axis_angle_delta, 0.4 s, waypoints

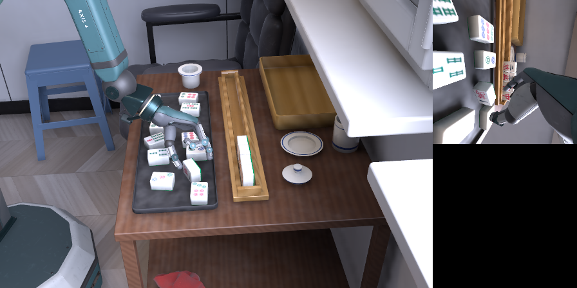R 681 -80 65, 41 -55 -72, 80 60 0, 40, tips 15 9 124, 15 85 126, 6 44 75. Camera 930 -972 779, -17 79 -59, 98 19 -3

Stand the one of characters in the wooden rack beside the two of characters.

position: 0.0 0.0 -1.4; rotation: 0.42 0.77 -0.49 0.2; gripper: 2.6; thumb: 0.0 1.1 0.0; index: 0.0 -0.9 -0.1; middle: 0.0 0.0 0.0
